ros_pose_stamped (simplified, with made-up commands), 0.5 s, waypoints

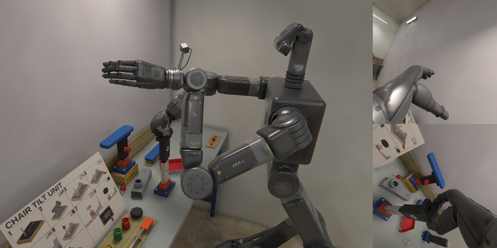R 480 46 1084, -7 -50 -86, 99 -13 -1, 30, tips 16 21 124, 24 66 125, 7 66 125, -10 42 56, -22 42 51. L 535 292 1407, 97 -14 -22, -23 -85 -48, 96, tips 15 12 123, 21 -106 124, 4 -106 125, -13 -107 122, -28 -104 102. Base. Camera 179 989 1604, 19 -88 -43, -97 -22 3
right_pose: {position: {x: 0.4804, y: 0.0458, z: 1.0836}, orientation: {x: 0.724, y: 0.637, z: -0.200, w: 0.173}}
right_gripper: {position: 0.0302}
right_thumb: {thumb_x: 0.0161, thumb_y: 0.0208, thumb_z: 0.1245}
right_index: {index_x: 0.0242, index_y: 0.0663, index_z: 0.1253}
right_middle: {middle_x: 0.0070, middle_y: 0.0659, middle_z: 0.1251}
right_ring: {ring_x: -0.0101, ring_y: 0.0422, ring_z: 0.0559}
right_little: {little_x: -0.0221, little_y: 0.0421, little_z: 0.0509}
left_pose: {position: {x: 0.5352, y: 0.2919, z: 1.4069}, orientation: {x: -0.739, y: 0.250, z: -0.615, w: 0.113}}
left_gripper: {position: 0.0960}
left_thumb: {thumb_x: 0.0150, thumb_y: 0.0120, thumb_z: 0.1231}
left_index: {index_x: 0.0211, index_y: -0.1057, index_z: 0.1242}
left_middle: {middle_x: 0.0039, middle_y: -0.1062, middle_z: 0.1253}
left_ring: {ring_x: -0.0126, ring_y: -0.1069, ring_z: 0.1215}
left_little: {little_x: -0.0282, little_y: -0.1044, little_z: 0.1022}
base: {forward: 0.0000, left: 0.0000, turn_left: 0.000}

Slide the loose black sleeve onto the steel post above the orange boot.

right_pose: {position: {x: 0.4808, y: 0.0451, z: 1.0736}, orientation: {x: 0.720, y: 0.640, z: -0.204, w: 0.175}}
right_gripper: {position: 0.0153}
right_thumb: {thumb_x: 0.0184, thumb_y: 0.0488, thumb_z: 0.1164}
right_index: {index_x: 0.0224, index_y: 0.0541, index_z: 0.1216}
right_middle: {middle_x: 0.0059, middle_y: 0.0515, middle_z: 0.1192}
right_ring: {ring_x: -0.0101, ring_y: 0.0428, ring_z: 0.0558}
right_little: {little_x: -0.0215, little_y: 0.0417, little_z: 0.0511}
left_pose: {position: {x: 0.5351, y: 0.2918, z: 1.4069}, orientation: {x: -0.739, y: 0.251, z: -0.615, w: 0.113}}
base: {forward: 0.0000, left: 0.0001, turn_left: 0.000}
